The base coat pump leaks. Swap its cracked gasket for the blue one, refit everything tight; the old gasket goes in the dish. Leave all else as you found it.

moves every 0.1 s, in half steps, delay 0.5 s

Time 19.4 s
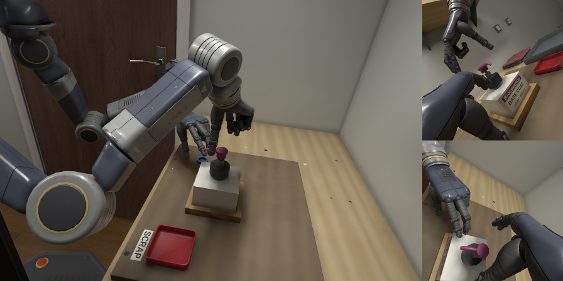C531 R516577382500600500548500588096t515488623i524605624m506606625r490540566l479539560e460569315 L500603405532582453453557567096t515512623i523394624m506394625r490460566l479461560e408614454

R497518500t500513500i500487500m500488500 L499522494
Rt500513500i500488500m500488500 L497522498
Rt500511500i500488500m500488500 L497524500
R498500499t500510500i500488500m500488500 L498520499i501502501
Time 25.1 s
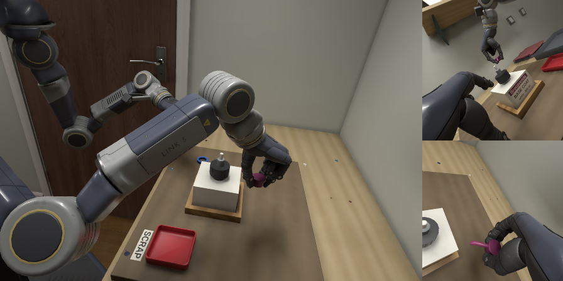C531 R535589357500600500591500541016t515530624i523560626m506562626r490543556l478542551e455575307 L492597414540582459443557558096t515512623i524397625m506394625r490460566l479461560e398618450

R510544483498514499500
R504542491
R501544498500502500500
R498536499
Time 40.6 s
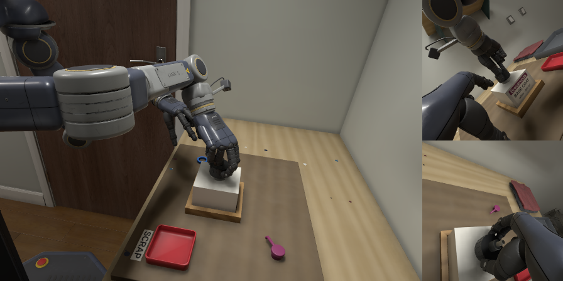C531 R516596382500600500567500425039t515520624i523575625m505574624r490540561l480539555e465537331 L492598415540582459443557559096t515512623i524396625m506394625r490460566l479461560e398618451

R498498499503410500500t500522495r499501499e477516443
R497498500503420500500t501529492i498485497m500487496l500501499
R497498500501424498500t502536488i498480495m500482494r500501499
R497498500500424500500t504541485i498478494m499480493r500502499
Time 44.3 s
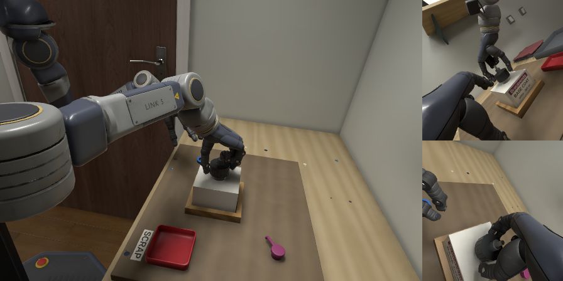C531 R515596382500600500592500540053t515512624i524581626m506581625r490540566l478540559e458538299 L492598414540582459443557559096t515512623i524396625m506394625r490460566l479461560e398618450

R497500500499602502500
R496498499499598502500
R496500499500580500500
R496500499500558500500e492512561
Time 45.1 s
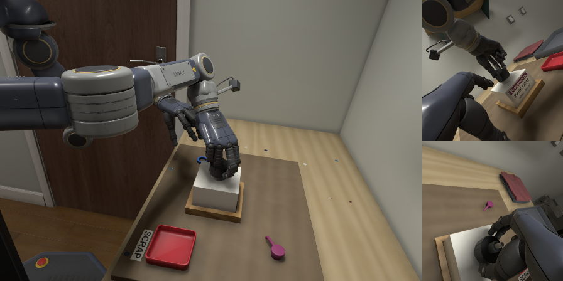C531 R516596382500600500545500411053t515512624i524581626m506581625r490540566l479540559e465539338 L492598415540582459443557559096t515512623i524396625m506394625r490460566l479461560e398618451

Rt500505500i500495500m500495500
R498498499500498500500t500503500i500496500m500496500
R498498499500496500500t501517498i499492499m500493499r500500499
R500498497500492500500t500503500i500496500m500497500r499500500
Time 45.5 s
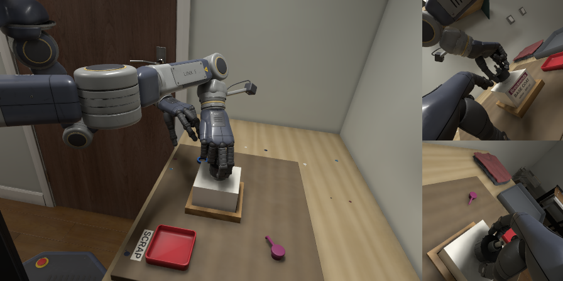C531 R516596382500600500520500402053t515512624i524581626m506581625r490540566l479540559e464540346 L492598415540582459443557559096t515512623i524396625m506394625r490460566l479461560e398618450

R498500496500488500500t500503500
R498498496500476500500t502526493i499486497m500488496r500500498l500500499
R498498499500458500500t504547481i498476493m500478491r501500497l500500497
R498498499500432500500t506555472i497471491m500474489e503480432
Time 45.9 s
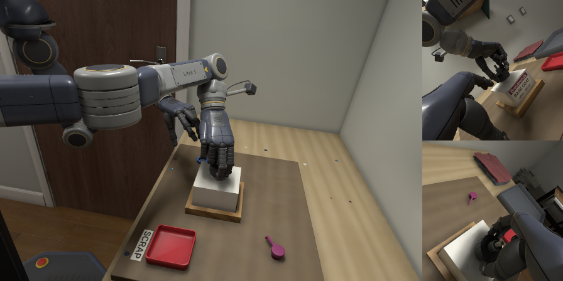C531 R516596382500600500521500402046t515516624i524577626m506577625r490540566l479540559e464540346 L492598415540582459443557559096t515512623i524396625m506394625r490460566l479461560e398618450

R500498497500410500500i496472491r500500497l501500498
R500498497500400500500t507553473i495471490m499472489r500500497l501501498e494478401
R500498497502398501500t506548478i496474492m499475491r500500497l501501498
R500498497502398501500t505542484i497477494m499479493r500500497l500500498e482496400
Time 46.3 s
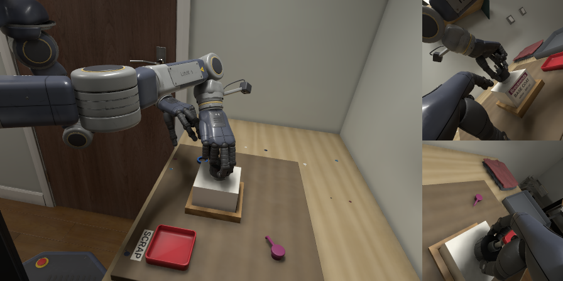C531 R516596382500600500535500406041t516519624i524575625m506574625r490540565l479540558e465540343 L492598415540582459443557559096t515512623i524396625m506394625r490460566l479461560e398618450

R500498497503400500500t503534489i498481496m500483495r500500497l500500498
R498500499501402498500t502527492i497486497m500487496l500500498e474516414
R498500499500404500500t501518496i498490498m500491498r500501498l500501498e473516428
R498498499500412500500t500514497i498491498m500492498e480516450
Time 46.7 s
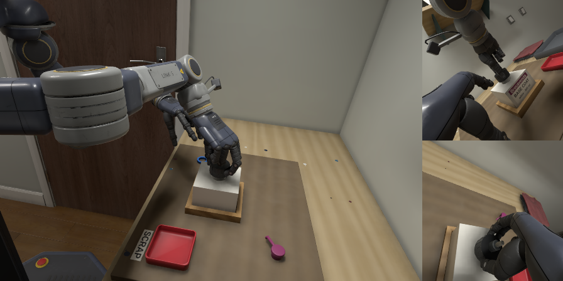C531 R516596382500600500586500450039t515520624i524574625m506574625r490540561l479540555e465536325 L492598415540582459443557559096t515512623i524396625m506394625r490460566l479461560e398618451

R497498500502420501500t500519496i498488498m500490498r499501499
R497500500502424501500t501529492i498483497m500485496r499502499
R497498498502424501500t503542484i497476494m500479492e499550494
R497498498502424501500t504546481i497475493m500477491
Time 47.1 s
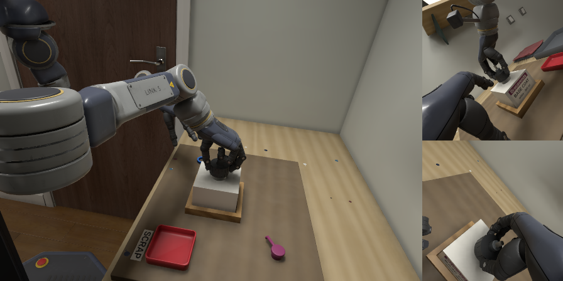C531 R516596382500600500599500514040t516520624i525575625m506574625r491540558l479540553e460536305 L492598414540582459443557559096t515512623i524396625m506394625r490460566l479461560e398618451

R497498500500420500500t504544482r500501499
R497498500500414500500t503542483m500478492
R497500500500410500500t502537486i497478494m501480493
R496500499500410500500t502533489i497481495m501483494l500501500
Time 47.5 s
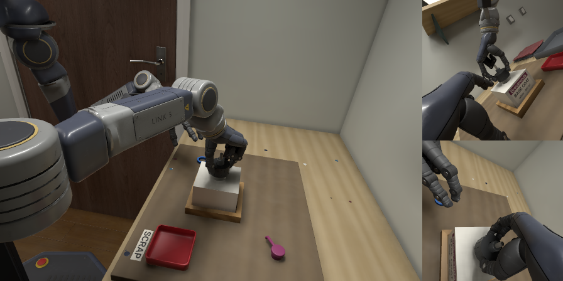C531 R516596382500600500572500570041t516519624i524575625m505574625r490541557l479541551e457543296 L492598415540582459443557559096t515512623i524396625m506394625r490460566l479461560e398618451

R496500499500414500500t501529491i497483496m501485495
R497500498500426500500t502527493i497484497m500486496
R497498498498442499500t502526493i498485497
R497498498498468499500
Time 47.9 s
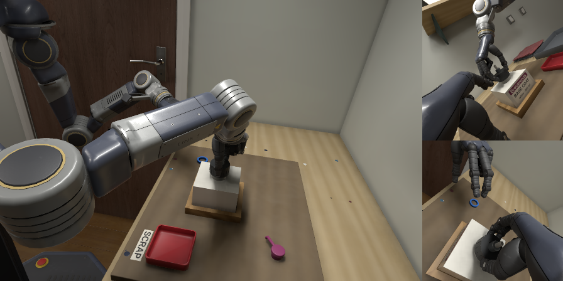C531 R516595382500600500510500599039t516520624i525575626m505574625r490543556l479541551e459552302 L492598414540582459443557559096t515512623i524396625m506394625r490460566l479461560e398618450

Rt502527493
Rt502530491i498484496m501485495
Rt503534490i497482496m501484495
Rt502525494i498487498m501488497
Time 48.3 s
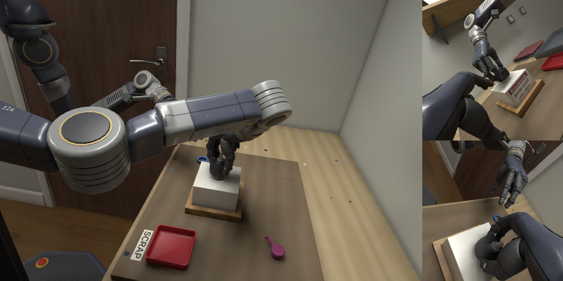C531 R516595382499600501452499588040t515519624i524575626m505574625r490543556l478542551e465551322 L492598415540582459443557559096t515512623i524396625m506394625r490460566l479461560e398618450

R495500496500502500500t500507499i499496499m500496499
R495500496500510500500t500499500i500501500m499501500
R497500498500528500500t500498500i500502500m499502500e494506451
R498500496500550500500t501497500i500503500m500503500
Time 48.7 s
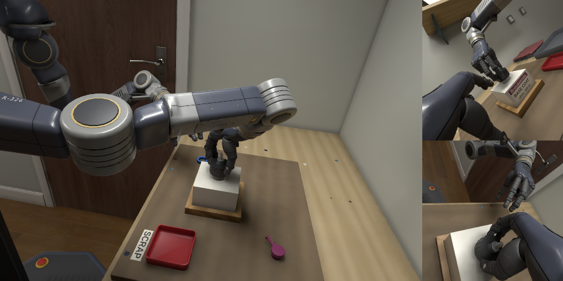C531 R516595382500600500445500583040t515519624i525574625m506574625r490543556l478542551e466549330 L492598415540582459443557559096t515512623i524396625m506394625r490460566l479461560e398618450

R498500496500570500500t501496500i500504500m500504500r500500501
R498498499500586500500t501495500i499506500m501506500r500499502l500500503
R497496500501590498500t500497500i499503500r500498506l501498505e471504414
R496496502501590498500t500499500i499500500m501501500r500499504l501497506
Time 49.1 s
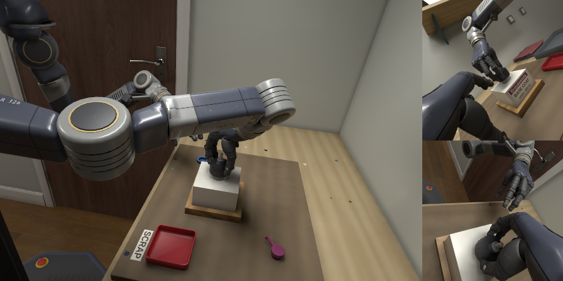C531 R516595382500600500450500587044t514517624i525576626m505576625r490543556l478542551e465550328 L492598415540582459443557559096t515512623i524396625m506394625r490460566l479461560e398618450

R496498502503586500500e480472450
R496498502503580500500r500498503l500500502
R497498500502578501500m500499500r500498503l500500502
R497498500502578501500r500499503
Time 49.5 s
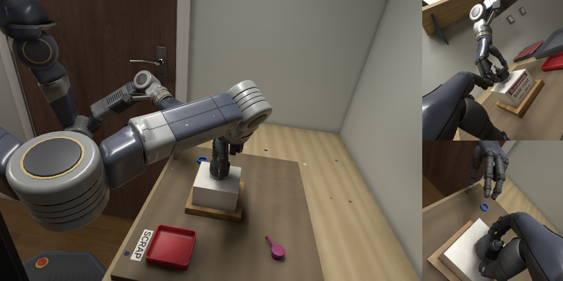C531 R516596381500600499504501600054t515513624i524582626m505582625r490542558l478542553e461553308 L492598414540582459443557559096t515512623i524396625m506394625r490460566l479461560e398618450

R499498502500578500500
R498498503500580500500r500501501
R498498503500588500500r500501501
R497498500500598500500e527480575
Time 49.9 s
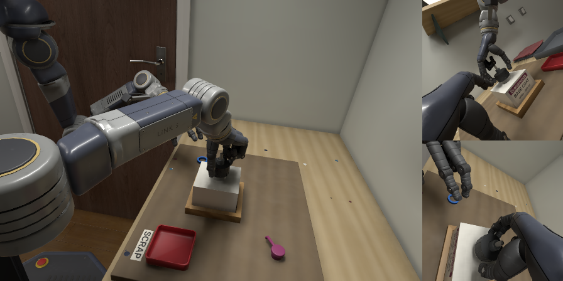C531 R516596381500600500562500578054t515512624i523581626m506582625r490540563l479540558e457547296 L492598414540582459443557559096t515512623i524396625m506394625r490460566l479461560e398618450

R500498500500604500500r500500501
R500498500500606500500e526494603
R497500500500606500500
R497500500500606500500
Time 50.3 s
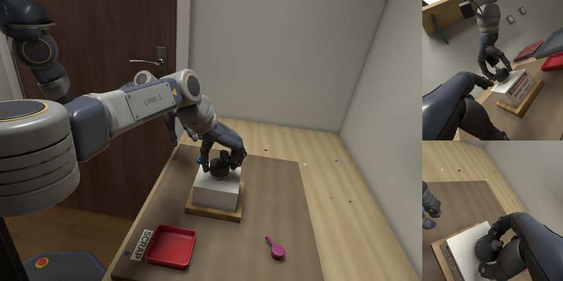C531 R516595382500600500596500529054t515512624i523581626m506581625r490540565l479539559e458538300 L492598414540582459443557559096t515512623i524396625m506394625r490460566l479461560e398618450

R496500499499592502500e504516595
R496500499499570502500
R496500499500540500500
hold
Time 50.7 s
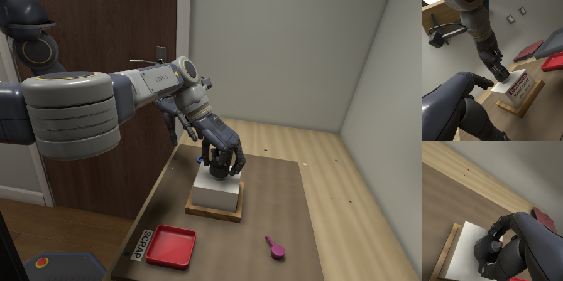C531 R516595382501600501588500453054t515512624i523581626m506581625r490540566l479539559e464535318 L492598415540582459443557559096t515512623i524396625m506394625r490460566l479461560e398618451

R497498498500502500500
hold
Rt500503500i500498500m500497500
R498500499500498500500t500511500i500489500m500489500
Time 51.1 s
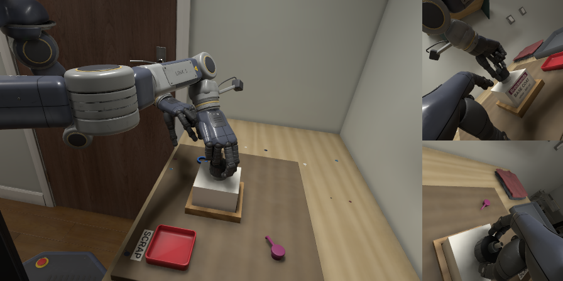C531 R516595382501600500548499412054t515512624i523581626m506581625r490540566l479539559e465538337 L492598415540582459443557559096t515512623i524396625m506394625r490460566l479461560e398618450

R498500499500496500500t500511499i500495499m500495499r500500499
R498500499500494500500t502530492i499485497m500486496r500500497l500500498
R498498499500492500500t505548480i498476493m499478491
R500498497500480500500t506554473i497471491m499474489r500500497l501500497
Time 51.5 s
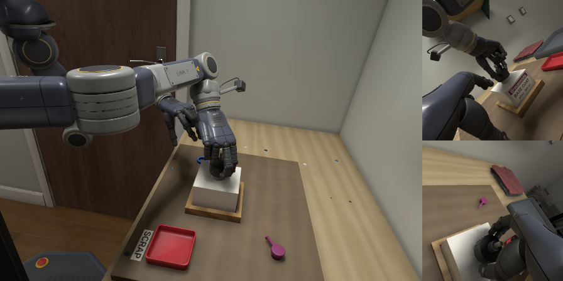C531 R516595382501600500542499409054t515512624i523581626m506581625r490540566l479539559e465539339 L492598415540582459443557559096t515512623i524396625m506394625r490460566l479461560e398618450

R500498497500466500500t507554472i497468490m499472488r500500497
R501498496500440500500t507552474i497469490r500500497l501501498e498482439
R501498496502416501500t506548477i497472492m501475490r500500497l501501498
R499498494500404500500t504543483i496477494m503480493r500500497l500500498e488484402
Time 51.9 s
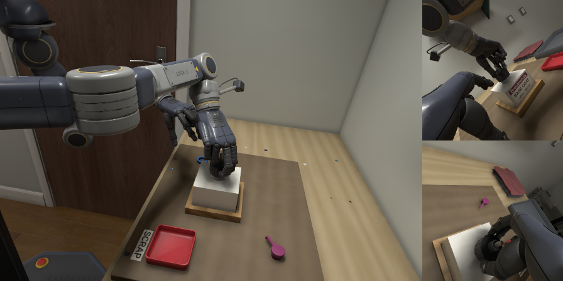C531 R515596382500600500545499411041t515520624i524576625m506575625r490540564l478539558e465539339 L492598415540582459443557559096t515512623i524396625m506394625r490460566l479461560e398618450

R498498496500400500500t502536488i497481496m503484495l500500498
R500498497500400500500t501528492i497485497m501487496r500501497l500500498e479506407
R498498499500402500500t500519496i497489498m501491498l500501498
R498498499503406500500t499514497i498492498m501494498e475518427
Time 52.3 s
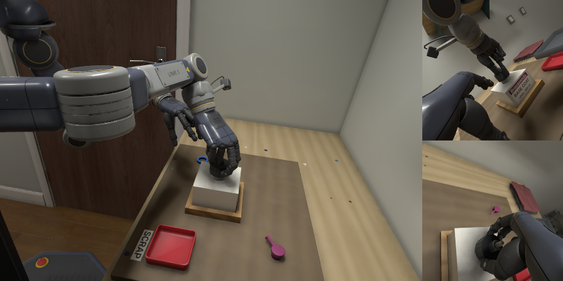C531 R516595382500600500574500432038t516520624i525574625m503573625r490540561l479540555e465537331 L492598415540582459443557559096t515512623i524396625m506394625r490460566l479461560e398618451

R497498498503412500500r499501499l500501499e477512443
R496498499501418498500t500521495i498488498m501491497r499502500
R497498500501422498500t501532491i497482496m500484495
R498498499502422501500t504546481i496474493m500477491
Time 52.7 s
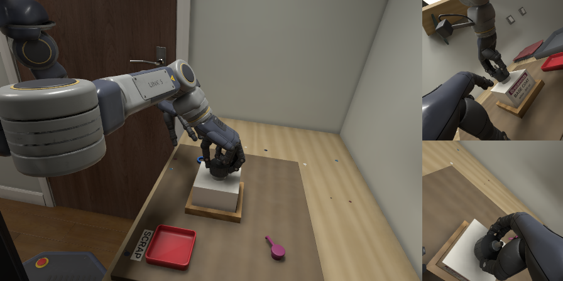C531 R516595382500600500600500491040t516519625i525575626m505574625r491540558l479540553e462535310 L492598415540582459443557559096t515512623i524396625m506394625r490460566l479461560e398618451

R498498499502420501500t505549478i496472492m500475490e504550508
R497496500500418500500t505547479r500501499
R497496500500414500500t504545480i497473492m500476491
R498496499500408500500t504542483i497476493m499479492
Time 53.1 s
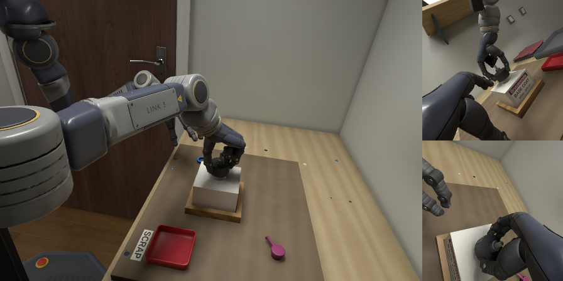C531 R516595382500600500579500561041t516519624i525576625m506575625r490542556l478541551e457539297 L492598415540582459443557559096t515512623i524396625m506394625r490460566l479461560e398618450

R497496500501412498500t504536487i497479495m499482494
R497496500501426498500t504530490i496483496m500485495
R496496499498450499500t504526493i497485497m501487496
R497496498498478499500t503523494i497486497m501488497
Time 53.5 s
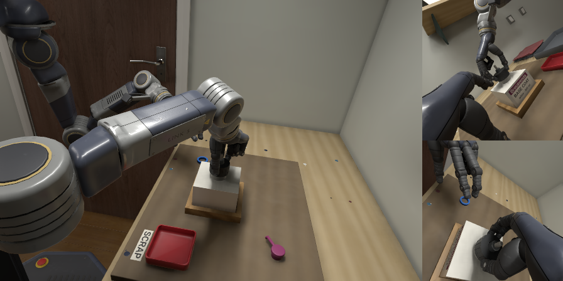C531 R516595382499600500530500595039t515520624i524575625m506574625r490543556l478541551e458550299 L492598414540582459443557559096t515512623i524396625m506394625r490460566l479461560e398618450

Rm500488497
Rt503526493i498485497m500487496
Rt504532490i497482496m500484495
Rt505537487i497479495m500481494
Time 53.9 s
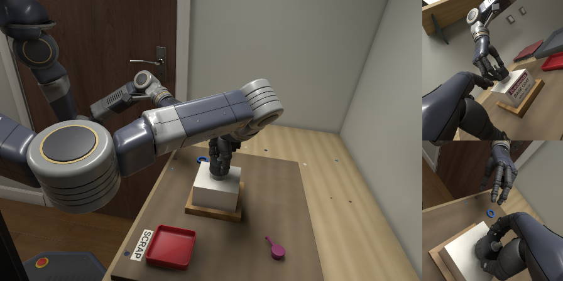C531 R516594382499600501471499596040t514520624i524575625m506575625r490543556l478541551e463552314 L492598415540582459443557559096t515512623i524396625m506394625r490460566l479461560e398618450

R498494499t504533490i497482496m500484495 Lt500488501i500507500m500508500
R498484499t504527493i498485497m500487496 Lt500484501i500511500m500512500
R496472499t503523495i498487498m500489497 Lt500486501i500511500m500512500
R496464499t503520496i498489498m500491498 Lt500488500i500511500m500512500
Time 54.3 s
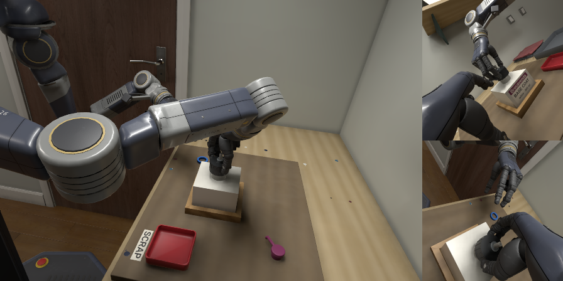C531 R516594382500600500466500594040t514520624i524575625m506575625r490543556l478541551e464551318 L492598414540582459443557559096t515512623i524396625m506394625r490460566l479461560e398618450

R498454499t502517497i498490498m501492498 Lt500487500i500512500m500512500
R497442500t502515497i498491498m501493498e502464511 Lt500487500i500511500m500512500e502502501
R498442489500502500500t501517496i498490498e498462499 Lt500496500i500510500m500512500
R502460467500508500500t501519496m500492498 Lt500498500i500505500m500505500
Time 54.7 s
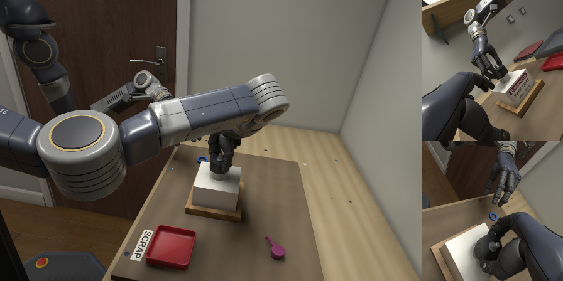C531 R516592382500600500466500594040t515519624i524575625m506574625r490543556l478541551e464551318 L492598415540582459443557559079t515499624i524406625m506403625r490460566l479461560e398618450

R506486438500514500500 Lt500498500i500503500m500504500
R510508416500520500500 Lt500501500m500501500
R510530408500524500500i499489498 L501496496502502501500t500497500i500504500m500503500r500500499l500500499
R509552417500522500500e475530437 L504488491506506502500t500498500i500501500m500501500l500501500
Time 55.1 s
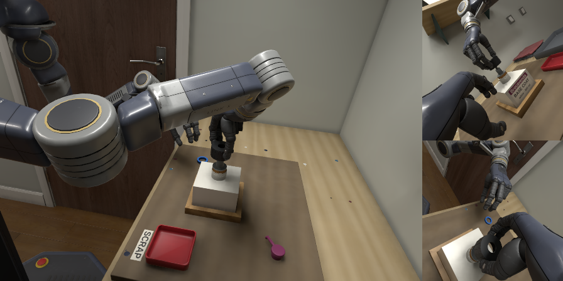C531 R516581382500600500466500594041t516518624i523575625m506574625r490543556l478541551e465545319 L492598415540582459443557559050t515484625i524420625m506418625r490460566l479461560e398618450

R509568427500522500500e475538447 L511480486509508504500t500494499i500502499m500503499l500500499
R509578434500522500500e476542455 L516476482512512507500t500499500i500499500m500499500l500500501
R507580440500520500500e477540463 L519470474516516509500t500501500m500499500
R505572449500516500500 L524462468519518511500
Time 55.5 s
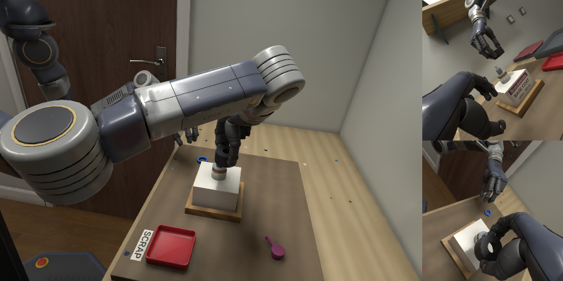C531 R518580367500600500478500598041t516518624i523575625m506574625r490543556l478541551e462544309 L492598414540582459443557559045t515484625i524424626m506424625r490460566l479461560e398618450

R502564460500512500500 L526460465522520511500i500499500
R500556473500508500500 L529460464522522511500
R499550487498506499500 L529458464521522513500
R498548496 L528458461522522511500
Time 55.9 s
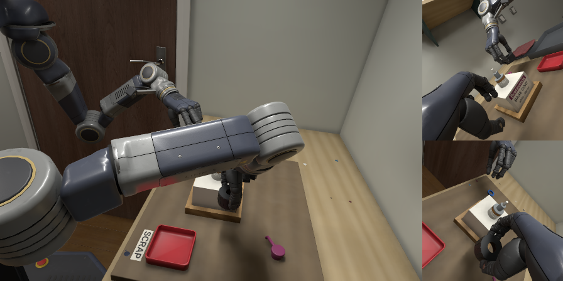C531 R520595351499600500495500600041t516518624i524575625m506574625r490543556l478541551e456552296 L495594411533587463446549568040t515480624i524426625m506425625r490460566l479461560e408615456

R498542499 L530466455522522511500
R497532500 L534476451522520511500
R497520500 L538488446520520510500
R497508500 L541498438517520510500
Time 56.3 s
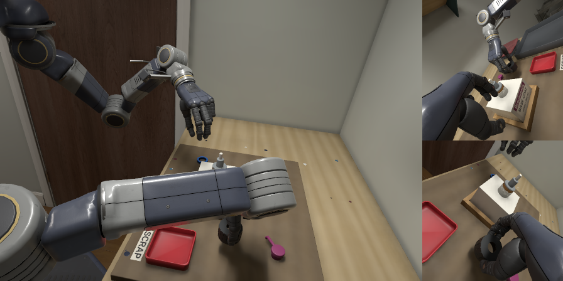C531 R521608343499600501503499600041t516518624i524575625m506574625r490543556l478541551e452560292 L500586404521594472453535581042t515482624i524425625m506424625r490460566l479461560e429601462

L537506443516516509500
L526516457514512505500
L516524475509506502500
L507526490503502500500
